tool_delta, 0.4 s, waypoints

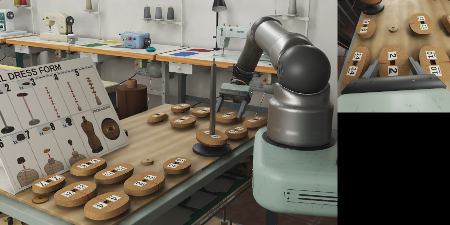R 212 460 1578, -37 71 -60, -85 0 52, 80. Base. Camera 492, 0 27 96, 100 1 0

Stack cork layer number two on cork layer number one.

R516500486500500500492
